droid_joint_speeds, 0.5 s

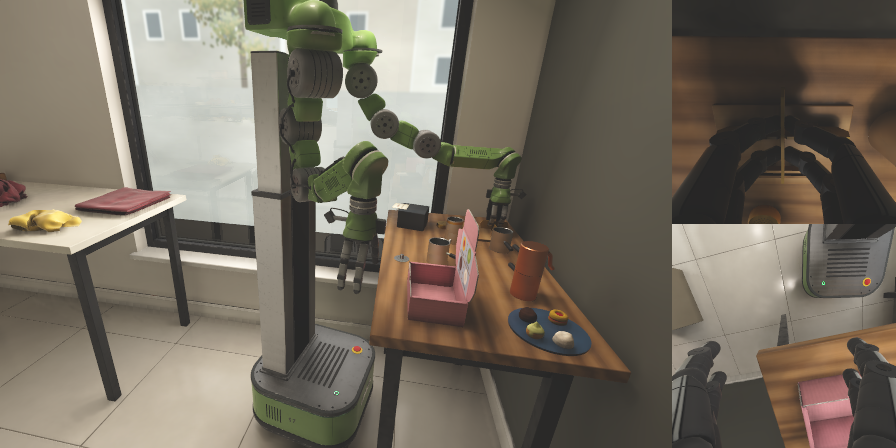R joints 41 -37 49 105 107 162 -24, 276 -366 923, 0 0 -100, 0 100 0, 126, tips 18 -74 147, 18 74 147, -18 74 147, -18 -74 147. L joints 17 33 22 33 146 106 -131, 611 362 848, 0 1 -100, 17 -99 -1, 0, tips 18 5 147, 18 -8 146, -18 -7 146, -18 6 146. Torso joints 770. Base. Camera 475 -1053 1308, -33 87 -35, 93 36 3

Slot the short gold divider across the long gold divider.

[0.00, 0.00, 0.00, 0.00, 0.00, 0.00, 0.00, 0.00, 0.000, 0.000, 0.000, 0.000, 0.000, 0.000, 0.000, 0.000, 0.000, 0.000, 0.000, 0.000, 0.00, -0.01, 0.01, 0.01, 0.00, 0.01, -0.01, 1.00, 0.000, 0.011, 0.006, 0.000, -0.012, 0.007, 0.000, -0.012, 0.008, 0.000, 0.010, 0.006, 0.000, 0.000, 0.000, 0.000]
